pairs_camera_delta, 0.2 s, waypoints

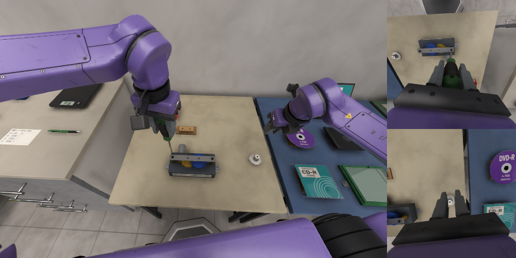R 285 2 530, -1 35 94, 100 -3 2, 20. L -80 1 400, 1 61 79, -96 -21 18, 35. Base. Head -8 52. Camera 575, 0 -62 -79

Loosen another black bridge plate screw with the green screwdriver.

R: position x=+0 y=+0 z=+0 | L: position x=+0 y=+4 z=+4 rotation rx=+0.0 ry=+1.4 rz=+1.8 grip=-10 | base forward=+0 left=+0 turn_left=+0.0
